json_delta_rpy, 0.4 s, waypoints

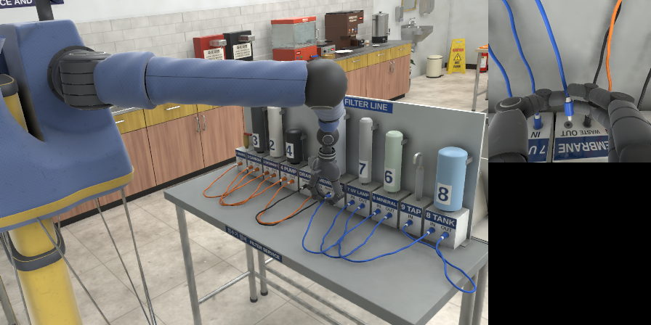R 802 -315 62, 2 10 -99, -8 99 10, 3, tips 0 -16 159, 15 5 159, -15 15 160. Camera -225 -1322 788, 52 77 -36, 81 -59 -8

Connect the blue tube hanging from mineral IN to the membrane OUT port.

{"arm": {"position": {"x": -55.0, "y": -13.2, "z": -37.2}, "rotation": {"roll": -4.6, "pitch": 0.6, "yaw": 7.7}, "grip": 0.00, "thumb": {"thumb_x": 0.0, "thumb_y": 8.8, "thumb_z": -4.6}, "index": {"index_x": 0.0, "index_y": -6.7, "index_z": -3.1}, "middle": {"middle_x": 0.0, "middle_y": -7.6, "middle_z": -3.1}}}
